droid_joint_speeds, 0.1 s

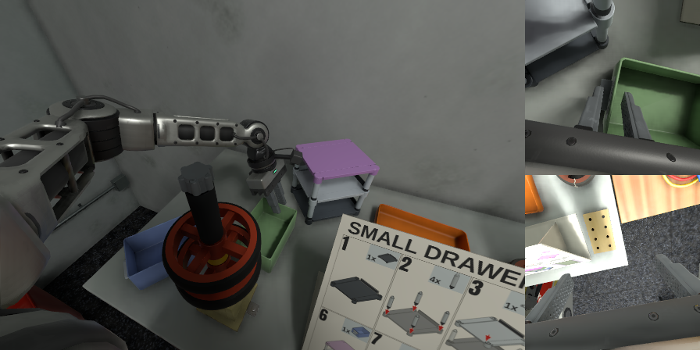R joints 26 113 -13 99 113 -100 3, 300 -501 319, 0 0 -100, 0 -100 0, 110. L joints 83 42 -100 85 -75 63 -57, 487 150 59, -4 -37 -93, -100 8 1, 26. Torso joints 363. Base. Head 24 40. Camera 118 35 486, 70 31 -64, 41 -91 0

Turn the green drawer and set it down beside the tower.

[0.00, 0.00, 0.00, 0.00, 0.00, 0.00, 0.00, 0.00, 0.00, 0.00, 0.00, 0.00, 0.00, 0.00, 0.00, 1.00, 0.000, 0.000, 0.000, 0.00, 0.00, 0.00]
